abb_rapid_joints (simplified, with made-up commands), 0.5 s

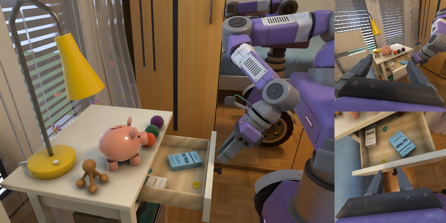R joints 2 93 47 119 41 -84 132, 364 145 87, 56 15 -81, -1 -98 -19, 38. L joints 89 26 -3 133 62 88 -19, 220 371 284, 89 -45 -7, -45 -83 -33, 94. Torso joints 135. Camera 393 712 516, 20 -86 -46, -97 -22 -2
T_ROB_R: MoveAbsJ [2.2,92.5,47.1,118.9,41.2,-84.0,132.0], v10, fine, tool0;
T_ROB_R: g_MoveTo 38.4;
T_ROB_L: MoveAbsJ [88.8,26.5,-3.2,132.6,62.2,88.1,-19.2], v10, fine, tool0;
T_ROB_L: g_MoveTo 94.0;
Set_torso [134.6];

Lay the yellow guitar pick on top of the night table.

T_ROB_R: MoveAbsJ [-1.9,92.0,55.0,92.0,71.4,-75.3,99.9], v300, fine, tool0;
